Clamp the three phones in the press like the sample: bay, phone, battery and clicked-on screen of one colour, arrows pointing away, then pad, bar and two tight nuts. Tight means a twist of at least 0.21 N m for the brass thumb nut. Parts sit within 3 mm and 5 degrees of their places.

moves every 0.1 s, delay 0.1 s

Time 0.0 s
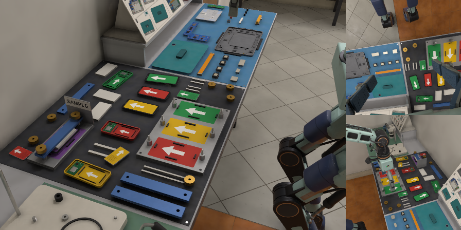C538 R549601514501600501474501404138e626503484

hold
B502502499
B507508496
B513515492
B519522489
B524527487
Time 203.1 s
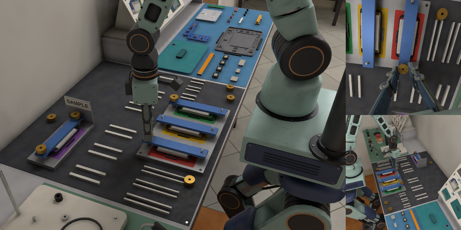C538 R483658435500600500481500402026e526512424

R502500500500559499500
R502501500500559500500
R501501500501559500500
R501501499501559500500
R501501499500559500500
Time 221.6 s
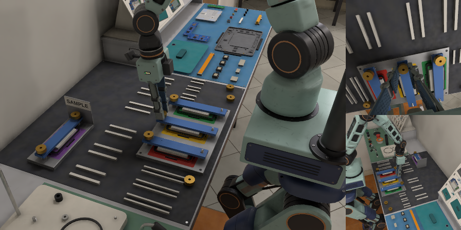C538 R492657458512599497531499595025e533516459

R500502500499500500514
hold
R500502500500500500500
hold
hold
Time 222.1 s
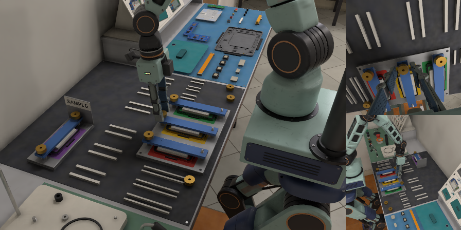C538 R492658458513599497531499595039e533517460

hold
R500499500501500502500
R501499500501499504500
R502499500502499505500
R501499500502499506500
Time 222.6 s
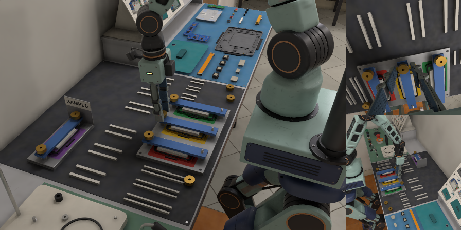C538 R492658458509600498531499595039e534516459

R501499500501499505500e509495497
R501499500501499505500
R500499500501499503500e506498500
hold
hold
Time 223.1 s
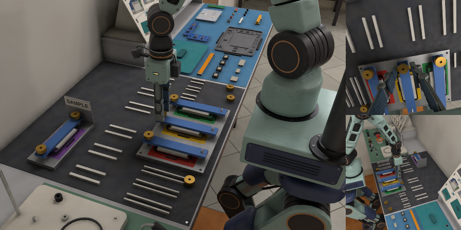C538 R492657457501600501529499596039e538513457

R500500500500500500479
R500500500
hold
hold
hold
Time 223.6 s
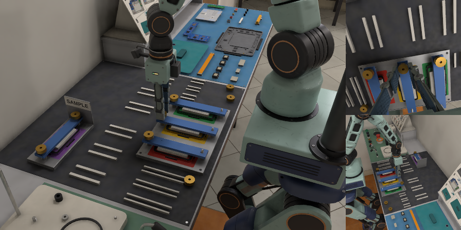C538 R492657457501600500529499596026e538513457

hold
hold
R500500501500500500490
hold
hold
hold
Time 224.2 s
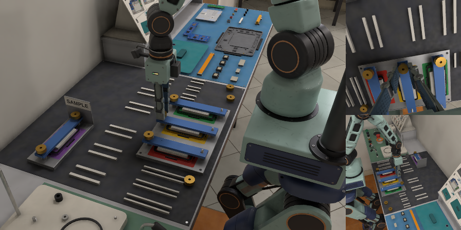C538 R492658457501600500529499596025e539513457

hold
R500501501500525500500
R500501501500550500500
R500501501501559500500
R500501501501559500500
R500501501500560500500
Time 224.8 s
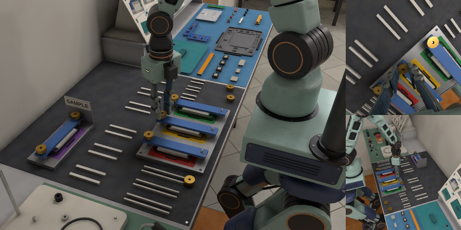C538 R492657457500600500589500545025e536512451

R500501502500559499500
R500501502501560499500
R500501502501561499500
R501501502501561499500
R501501502501559500500
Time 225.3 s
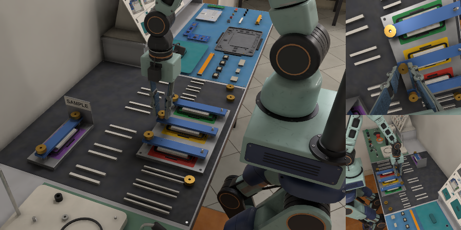C538 R492657457500600500586500449025e533511445

R501501502501559499500
R501501502500560499500
R501501501501560500500
R501501501501559500500
R501501501500559500500
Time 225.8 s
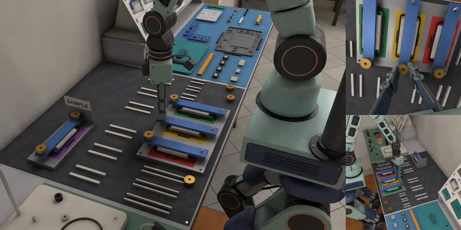C538 R492657457500600500493500400025e530511437

R501501501500559499500
R501501501501559499500
R501501501501559500500e491503481
R501501500501559500500
R501501500501559500500
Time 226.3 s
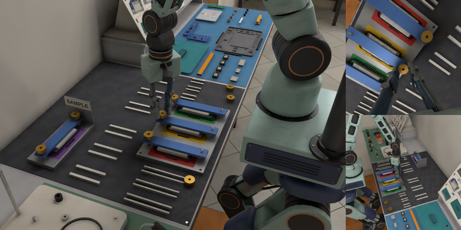C538 R492658457501600500407501463025e526512429

R501501500501559500500
R500501500501558500500
R500501500501559500500
R500501500501560500500
R500501500501559500500
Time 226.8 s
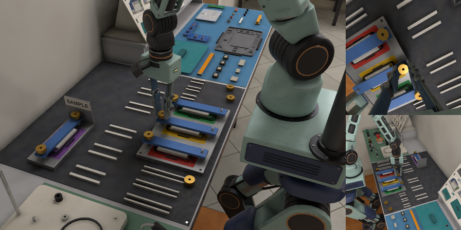C538 R492658457501600500425500567025e522514420

R500501501501559500500
R500501501501560500500
R500501501501559500500e488514474
R500501501501559500500
R500501501501560500500
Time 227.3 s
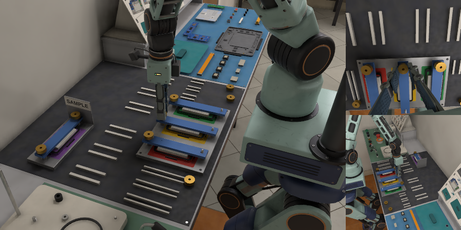C538 R492658457501600500537500593025e516521405

R500502501501559500500
R500502501501555500500
R500501502501534500500
R500501502501513500500
hold
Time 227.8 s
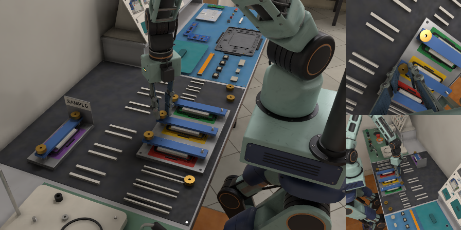C538 R492658457500600500591500542025e512526397

hold
R500501501501495500515
R500501501501488500510
R501501499501470499500
R501500499500452499500
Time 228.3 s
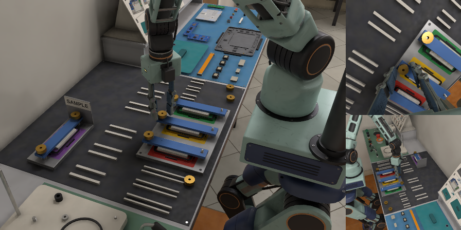C538 R492658457501600501580499561040e514525399

R500500500500443499500
R500500501500442500500
R500500500499442500500
R500500500499442500500
R499499500500442500500
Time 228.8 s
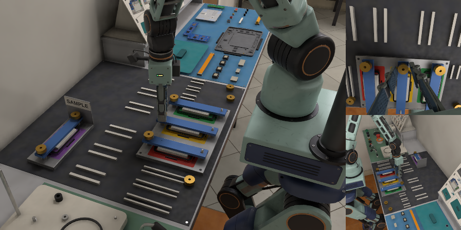C538 R492658457501600500484500599035e519518412

R500499500500441499500
R500500500500443499500
R500500500499441500500
R500500500499442500500
R500500500500443500500
